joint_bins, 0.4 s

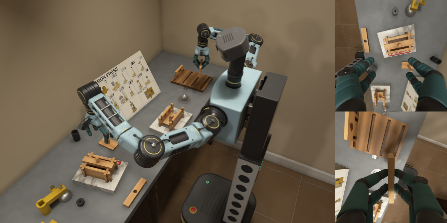R joints 122 90 -102 125 -79 106 19, 348 -361 208, 0 -1 -100, -95 -31 0, 5, tips 19 -11 130, 19 11 131, -19 11 131, -19 -11 131. L joints 113 69 -88 83 -84 114 16, 462 430 283, 0 0 -100, 100 -1 0, 70, tips 19 43 131, 19 -43 131, -19 -43 131, -19 43 131. Torso joints 661. Base. Camera -170 977 1113, 37 -65 -67, -88 -48 -1

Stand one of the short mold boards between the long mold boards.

145 67 107 137 151 95 130 0 128 128 128 128 128 128 128 128 128 128 128 128 128 128 128 128 128 128 128 158 128 128 128 128 128 128 128 128 128 128 128 128 128 128 128 128
